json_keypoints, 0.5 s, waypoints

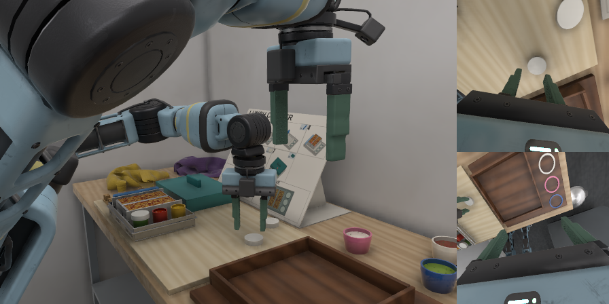R 481 -308 295, 0 0 -100, 0 -100 0, 110. L 548 -5 60, -1 1 -100, 83 -56 -1, 46. Base. Camera 214 -699 380, 38 90 -20, 92 -39 -3
{"right": {"points": [481.3, -307.5, 414.9, 481.4, -242.6, 294.9, 481.4, -372.6, 295.0]}, "left": {"points": [548.7, -5.8, 179.6, 574.7, -23.0, 59.2, 520.3, 13.6, 60.0]}, "base": [0.0, 0.0, 0.000]}

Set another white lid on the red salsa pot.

{"right": {"points": [481.1, -307.1, 415.2, 481.2, -242.2, 295.2, 481.1, -372.2, 295.2]}, "left": {"points": [554.3, -9.2, 172.1, 580.7, -26.7, 51.8, 526.3, 9.9, 52.4]}, "base": [-0.2, 0.3, 0.000]}
